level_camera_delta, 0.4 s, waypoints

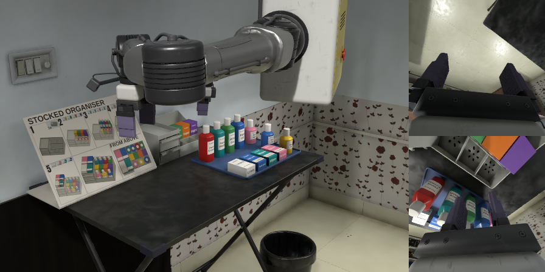R -13 554 1904, -7 100 3, -8 -4 100, 41. L -158 358 1111, 0 100 0, 32 0 95, 94. Base. Camera 1467, 0 33 94, 100 1 0

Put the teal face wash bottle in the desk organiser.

R531487453500550505500 L500500500 B500500500
